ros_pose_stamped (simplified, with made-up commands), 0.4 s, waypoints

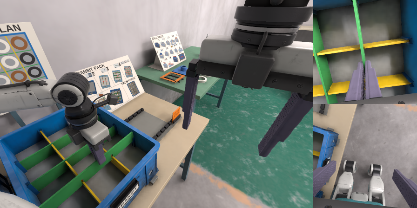R 371 15 1088, 0 0 -100, 0 -100 0, 128. L 299 327 880, 0 0 -100, -17 -98 0, 4. Base. Camera 148 41 1291, 72 38 -58, 47 -89 0
right_pose: {position: {x: 0.3713, y: 0.0155, z: 1.0881}, orientation: {x: -1.000, y: 0.000, z: 0.000, w: 0.000}}
right_gripper: {position: 0.1280}
left_pose: {position: {x: 0.2988, y: 0.3269, z: 0.8801}, orientation: {x: -0.996, y: 0.088, z: -0.001, w: 0.000}}
left_gripper: {position: 0.0037}
base: {forward: 0.0000, left: 0.0000, turn_left: 0.000}

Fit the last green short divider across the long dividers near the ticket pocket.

right_pose: {position: {x: 0.3713, y: 0.0154, z: 1.0880}, orientation: {x: -1.000, y: 0.000, z: 0.000, w: 0.000}}
left_pose: {position: {x: 0.2987, y: 0.3270, z: 0.8449}, orientation: {x: -0.996, y: 0.088, z: -0.002, w: 0.000}}
left_gripper: {position: 0.0000}
